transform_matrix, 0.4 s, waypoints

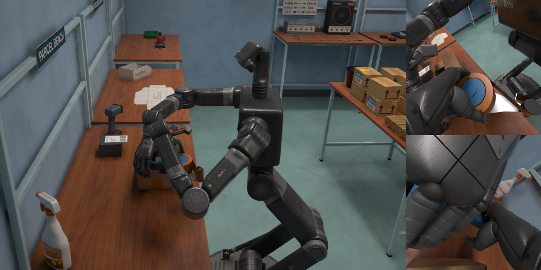R 434 154 148, -4 -3 -100, 14 99 -4, 45, tips 15 17 124, 21 77 125, 4 76 126, -12 77 122, -28 79 109. L 311 153 200, -25 0 -97, -2 100 0, 96, tips 15 12 123, 21 -108 122, 4 -107 125, -12 -103 122, -28 -101 104. Base. Camera 78 1598 1012, 9 -90 -42, -99 -11 3
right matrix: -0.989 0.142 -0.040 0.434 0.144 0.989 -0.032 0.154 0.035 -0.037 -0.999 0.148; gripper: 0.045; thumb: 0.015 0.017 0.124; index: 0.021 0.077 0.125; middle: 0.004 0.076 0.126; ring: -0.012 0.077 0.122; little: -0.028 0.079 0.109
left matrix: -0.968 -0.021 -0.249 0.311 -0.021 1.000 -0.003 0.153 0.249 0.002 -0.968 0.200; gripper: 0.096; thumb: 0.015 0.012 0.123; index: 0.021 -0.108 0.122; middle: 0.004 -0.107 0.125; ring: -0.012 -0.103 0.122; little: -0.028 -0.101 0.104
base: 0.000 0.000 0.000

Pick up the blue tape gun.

right matrix: -0.989 0.143 -0.040 0.430 0.144 0.989 -0.031 0.153 0.035 -0.037 -0.999 0.123; thumb: 0.015 0.017 0.125; middle: 0.004 0.076 0.125
left matrix: -0.968 -0.021 -0.248 0.311 -0.021 1.000 -0.003 0.153 0.248 0.002 -0.969 0.201; gripper: 0.090; thumb: 0.013 -0.019 0.125; index: 0.020 -0.081 0.127; middle: 0.005 -0.083 0.126; ring: -0.012 -0.096 0.123
